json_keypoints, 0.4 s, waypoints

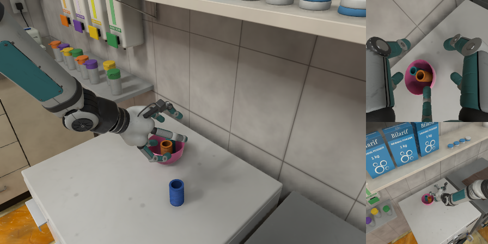R 745 -275 1013, 62 -52 -59, -45 39 -81, 98, tips 0 -57 147, 54 -18 147, 33 46 147, -33 46 146, -54 -18 147. Camera 201 -461 1437, 80 21 -56, 25 -97 -1
{"arm": {"points": [671.3, -212.9, 1083.7, 771.6, -298.0, 1060.2, 718.8, -252.6, 965.3], "thumb": [0.0, -56.9, 146.9], "index": [54.4, -17.6, 146.6], "middle": [33.4, 45.8, 146.5], "ring": [-33.4, 46.0, 146.4], "little": [-54.5, -17.9, 147.1]}}

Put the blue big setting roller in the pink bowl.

{"arm": {"points": [600.1, -237.7, 1066.1, 692.6, -331.3, 1042.0, 642.8, -281.5, 947.1], "thumb": [0.0, -57.1, 146.9], "index": [54.8, -17.6, 146.6], "middle": [34.0, 45.9, 146.5], "ring": [-33.6, 46.4, 146.4], "little": [-54.8, -18.1, 147.1]}}
